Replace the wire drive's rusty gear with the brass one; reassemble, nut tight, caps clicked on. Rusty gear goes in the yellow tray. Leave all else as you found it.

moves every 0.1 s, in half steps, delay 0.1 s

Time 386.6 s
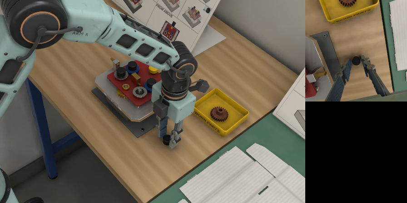C549 R522726420500600500565500424033e457605390

R500500500500502500480
hold
hold
hold
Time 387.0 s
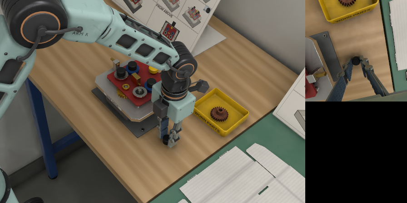C549 R522726420500600500564500423025e457605390

hold
hold
hold
hold
R500482500
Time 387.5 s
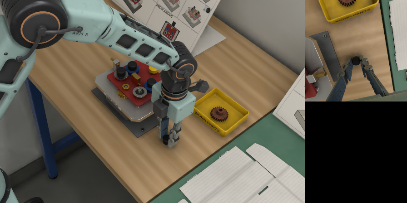C549 R522726420500600500564500423024e457605390

R500458500
R500424500
R499398502
R489388515
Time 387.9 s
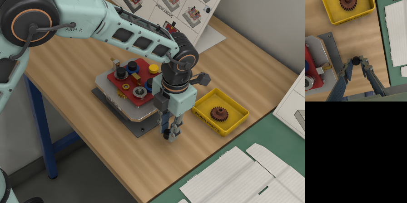C549 R522713420501600500564500423024e450600387

R475394533
R452420560
R434456580499498502500
R427492590
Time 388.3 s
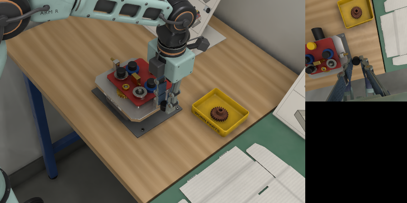C549 R516695426501600500564500423024e443597386

R432516586
R457532553
R481534524
R495522507
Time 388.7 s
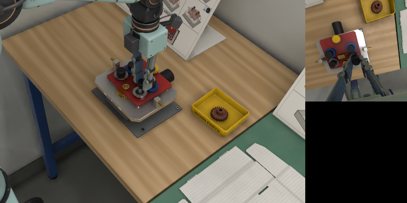C549 R503697443500600499565499424024e440597391

hold
hold
hold
R501506498
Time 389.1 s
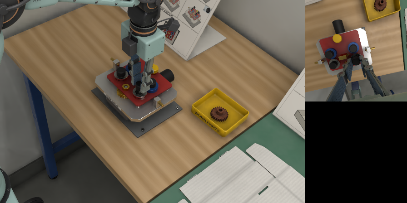C549 R502699444500600500565500424024e440597391

R500510500
R500512500
R500512500
R500514500
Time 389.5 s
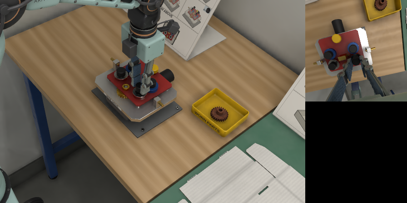C549 R502701444500600500565500424024e441597392

R500516500
R500516500
R500518500
R500520500
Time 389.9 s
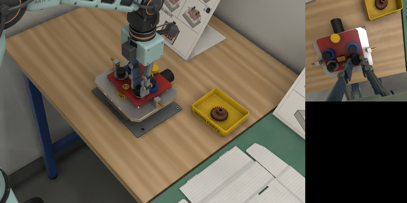C549 R502703444501600500565500424024e441598392

hold
hold
R500510500
R500504500499500502510
R500502500499500502509
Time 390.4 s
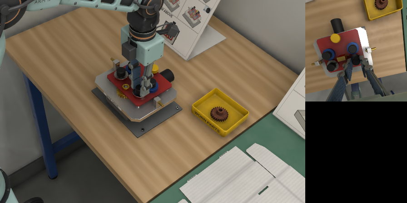C549 R502703444500600500565500424025e441598392

hold
hold
hold
hold
R500482500
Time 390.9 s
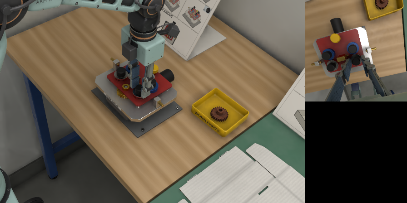C549 R502703444500600500565500424033e441598392

R499462502500500500536
R492434503
R482414507
R466406513
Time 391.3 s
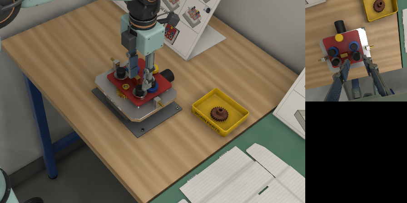C549 R500689444500600500565500424056e437596389

R453412518500500500500
R455436517
R468462512
R486484507
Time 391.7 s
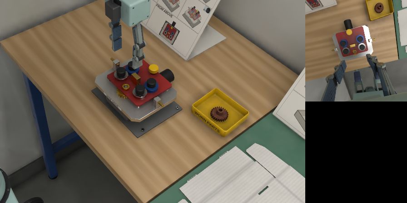C549 R492675448500600500565500424069e430593386

hold
hold
R500502500
hold
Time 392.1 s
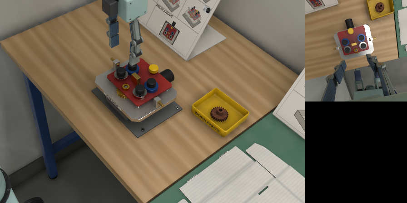C549 R491674448500600500565500424069e430593386

hold
hold
hold
hold
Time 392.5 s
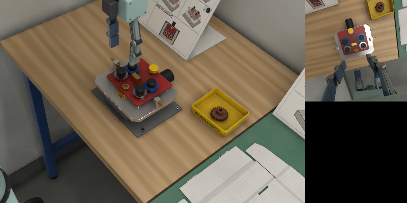C549 R491674448500600500565500424069e430593386

hold
hold
hold
hold
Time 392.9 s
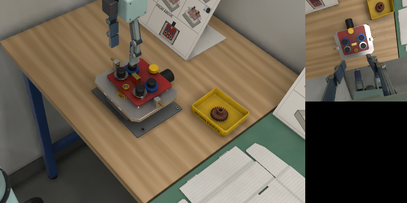C549 R491674448500600500565500424069e430593386

done
